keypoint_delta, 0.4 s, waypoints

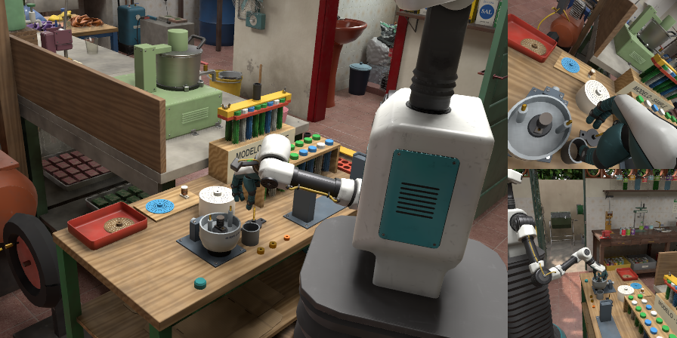R 16 737 1325, -1 100 1, -52 -2 85, 35, tips 15 22 125, 24 72 125, 6 72 126, -10 40 66, -22 39 59. Base. Camera 881, 3 43 90, 100 -6 0

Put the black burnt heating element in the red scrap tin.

R439498456498499505503499496t500502500i500497500m500497500r500500500l500500500 B500500500
